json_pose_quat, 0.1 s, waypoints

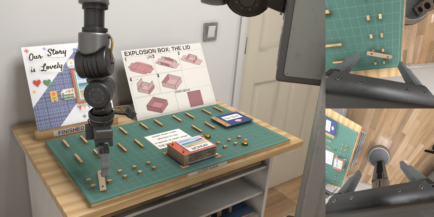R 305 -86 1318, 0 0 -100, 0 -100 0, 110. L -12 607 923, 0 0 -100, -86 -52 0, 110. Base. Camera -842 189 1448, 89 27 -37, 30 -95 3
{"right": {"position": [0.305, -0.086, 1.318], "rotation": [0.000, 1.000, 0.000, 0.000], "gripper": 0.110}, "left": {"position": [-0.012, 0.607, 0.923], "rotation": [0.002, 0.871, -0.492, 0.000], "gripper": 0.110}, "base": [0.000, 0.000, 0.000]}

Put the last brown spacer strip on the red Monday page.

{"right": {"position": [0.304, -0.087, 1.318]}, "left": {"position": [-0.016, 0.610, 0.914], "rotation": [0.002, 0.867, -0.498, 0.000]}}
